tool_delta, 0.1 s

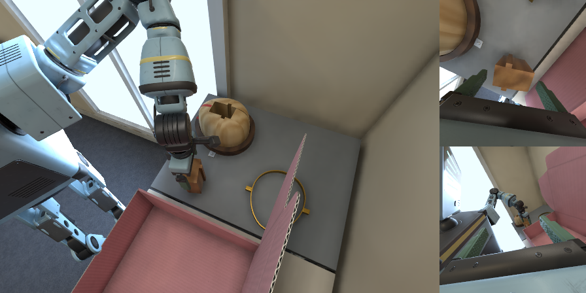R -501 273 -130, 64 7 77, 74 21 -64, 110. L -128 625 290, 0 100 0, -11 0 -99, 104. Base. Camera 1596, -6 86 50, 100 6 0

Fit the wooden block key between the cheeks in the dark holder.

R500500500500500500500 L500500504500500500500 B500500500
